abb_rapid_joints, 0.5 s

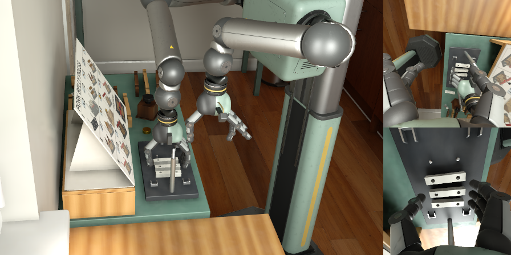R joints 96 -3 -119 87 -60 8 16, 471 59 52, -3 2 -100, -96 27 3, 89, tips 0 -55 145, 23 52 147, 0 52 146, -23 52 146. L joints 124 47 -118 131 -74 16 -25, 415 218 234, 0 0 -100, 96 -27 0, 93, tips 0 56 145, 23 -102 129, 0 -54 147, -23 -102 129. Torso joints 763. Base. Camera 1033 1304 1078, -38 -74 -55, -91 42 6
T_ROB_R: MoveAbsJ [95.7,-2.7,-119.4,87.2,-59.6,8.4,16.0], vmax, fine, tool0;
T_ROB_R: g_MoveTo 89.0;
T_ROB_R: Set_thumb [0.0,-54.5,144.5];
T_ROB_R: Set_index [23.0,51.8,146.5];
T_ROB_R: Set_middle [0.0,52.2,146.5];
T_ROB_R: Set_ring [-23.0,52.0,146.2];
T_ROB_L: MoveAbsJ [124.0,46.8,-117.6,130.7,-73.9,15.5,-24.9], vmax, fine, tool0;
T_ROB_L: g_MoveTo 92.7;
T_ROB_L: Set_thumb [0.0,56.1,144.8];
T_ROB_L: Set_index [23.0,-102.4,129.4];
T_ROB_L: Set_middle [0.0,-54.3,146.8];
T_ROB_L: Set_ring [-23.0,-102.4,129.4];
Set_torso [763.1];
Set_base [0.0,0.0,0.0];

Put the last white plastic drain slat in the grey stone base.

T_ROB_R: MoveAbsJ [105.6,9.0,-114.3,103.7,-64.5,11.2,19.3], vmax, fine, tool0;
T_ROB_R: Set_thumb [0.0,-53.9,144.6];
T_ROB_R: Set_index [23.0,52.6,146.5];
T_ROB_R: Set_middle [0.0,52.9,146.4];
T_ROB_R: Set_ring [-23.0,52.4,146.2];
T_ROB_L: MoveAbsJ [122.4,36.9,-117.1,135.4,-66.9,13.1,-11.0], vmax, fine, tool0;
T_ROB_L: g_MoveTo 86.8;
T_ROB_L: Set_thumb [0.0,52.6,145.3];
T_ROB_L: Set_index [23.0,-101.4,129.8];
T_ROB_L: Set_middle [0.0,-49.8,147.3];
T_ROB_L: Set_ring [-23.0,-101.4,129.8];
Set_base [-0.1,0.0,0.0];
